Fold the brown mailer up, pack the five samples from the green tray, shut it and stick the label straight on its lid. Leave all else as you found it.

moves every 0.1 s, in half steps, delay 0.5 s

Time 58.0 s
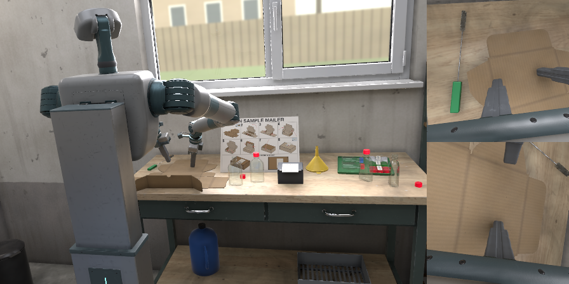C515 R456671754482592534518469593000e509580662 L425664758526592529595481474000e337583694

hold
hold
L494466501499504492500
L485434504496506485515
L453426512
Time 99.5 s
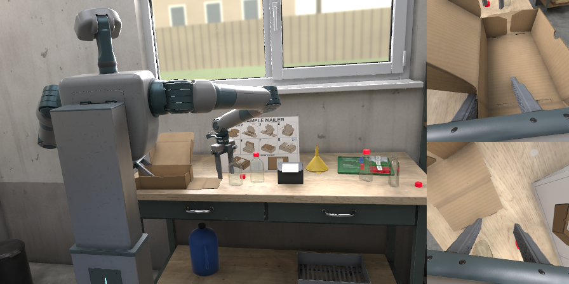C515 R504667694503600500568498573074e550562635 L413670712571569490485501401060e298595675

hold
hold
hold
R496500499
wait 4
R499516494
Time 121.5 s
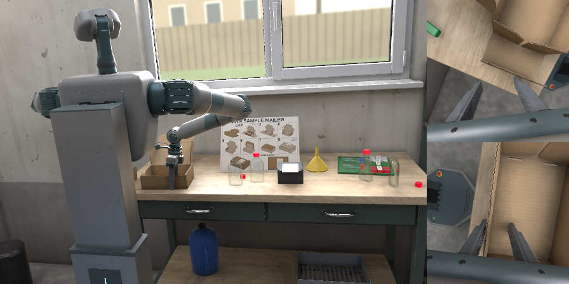C515 R435672681485599502517500599049e521574658 L373662710512599498536494407073e294556687

L578494479478484473500e516526505
L568498483490484477500
L561500488506488482500
L551508488528500496500
L542510491541510508500
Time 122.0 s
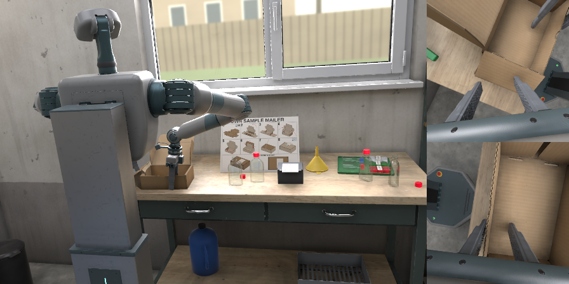C515 R435672681485599502517501599049e521573658 L390653707528596493537482409073e296556688

L529508494536512512500
R501524498
hold
hold
hold
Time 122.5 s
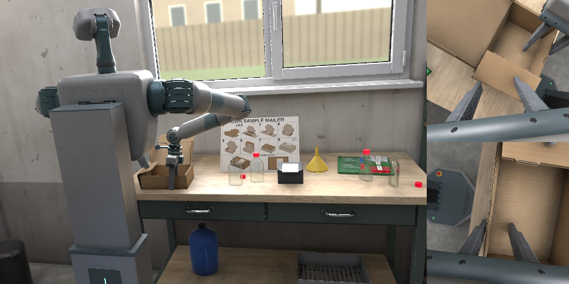C515 R435672681485599502517500599049e521573658 L400652705537593500541483410074e298558689

hold
L501512508517496518500
R501526498 L504522515535492534500
L507528518552496544500
R503528500 L507530518561504546500
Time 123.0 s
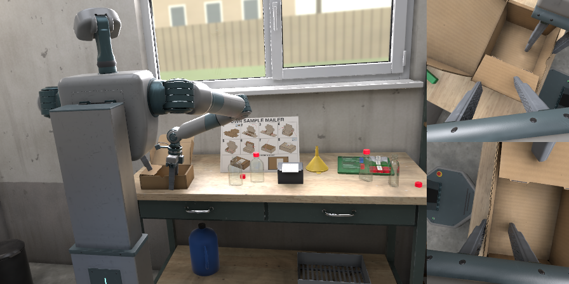C515 R435672681485599502517500599049e521573658 L403652704534594510537496407073e302558691

L504530515562516544500e630534530
R501530498 L500528513560528543500e623532522
L494524511550542543500e602516517
R501532498 L488520509539550542500
L490514507523540532500
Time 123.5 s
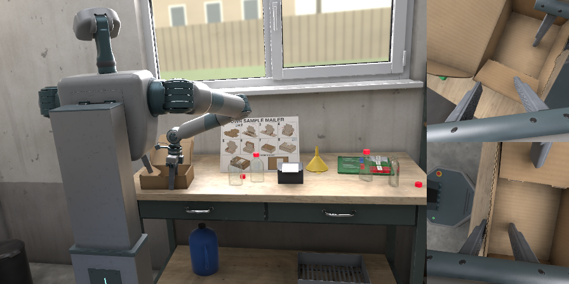C515 R435672681485599503517500599049e521573658 L403655705514594531537524410074e316561696

hold
L491516506504512511500
L490524507
L488530506499504504500
L488534506
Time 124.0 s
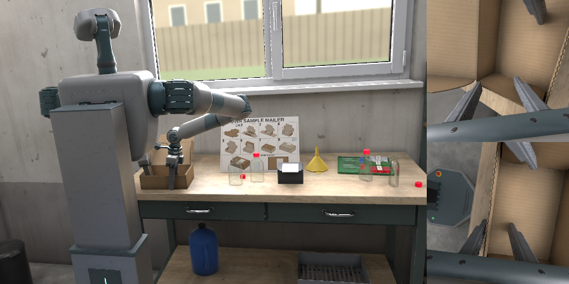C515 R435672681485599503517500599049e521574658 L403658707501581559508559419074e334564699

L488538506496502505500
L488538506
L488536506
hold
L488534506
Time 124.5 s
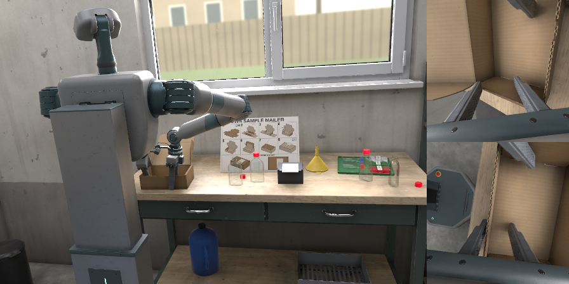C515 R435672681484599503517499599049e521574658 L403659706501578563498563422075e338565700

hold
hold
L491522506485494496500
L496510505484488491500
L499498504484482488500e480490500
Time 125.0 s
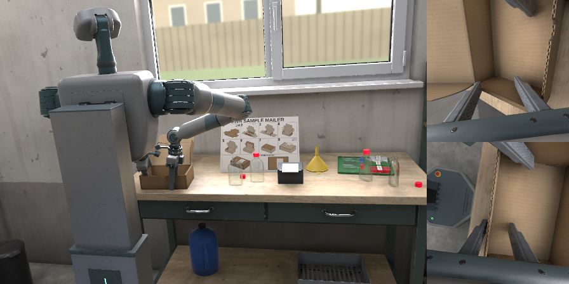C515 R435672681484599503517499599049e521574658 L403660707501576565497565424076e339567699

R502528497492500501514 L500488503480480487500
R501504488 L501482498462488491500
R502476487494500501506 L500478493441498498500
R502436484 L502472487424506501500
R500394483497502500506e525432504 L504466481416510502500
R508370486498510499500e524416505 L506460475413512502500
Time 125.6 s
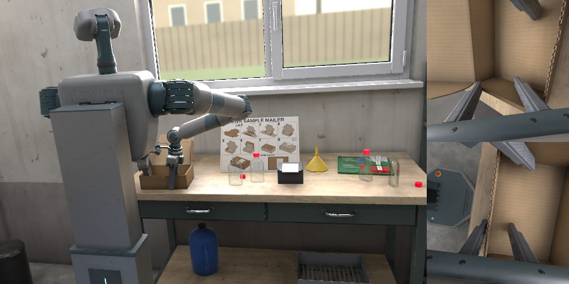C515 R435672680485599502517500599060e521574658 L404659707500579562506562421074e337566699

R519368492498522499509e528414499 L504454471417512498503
R540380500496540495500 L482444471440510487503
R560394507493558492509 L452438471465506476496
R570404510493570490500 L414440475491506468500
R574410511491574488509 L386446479505508466493e311482426
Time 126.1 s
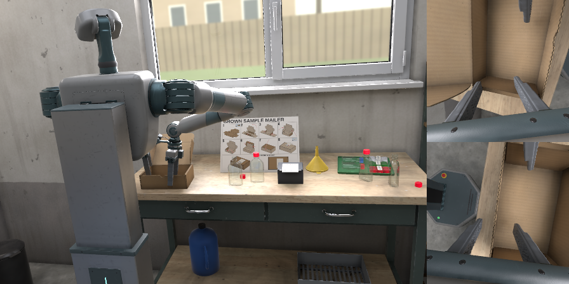C515 R436659678485599501519502598072e524566658 L403655705499598518503518402074e328552700

R577412510492576487500 L369452484510512467500e305482407
R577414510492578487509 L362456487507516470494
R580414513492578487500 L361458488504520471500
R576418512494574488500 L370462490502520474500
R556440509496554492500 L406472492500516480500
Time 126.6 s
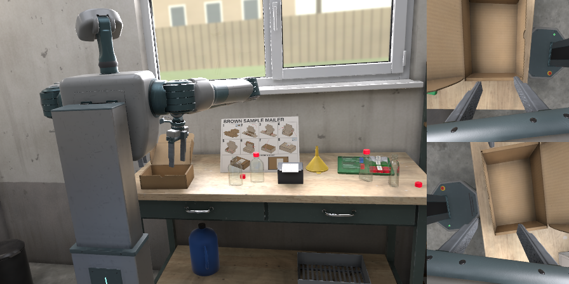C515 R447637680490599502554503584099e533551654 L393644700514599494497495400066e305546693

hold
R516488499
L497498498
hold
hold
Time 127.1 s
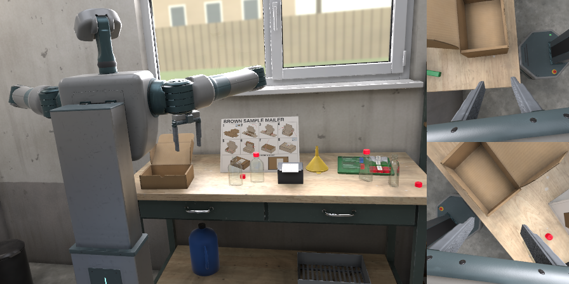C515 R461621683499600501588501547108e539540648 L367636698532595495485500401060e271545670

hold
hold
L498498496
R501500496 L499498494
hold
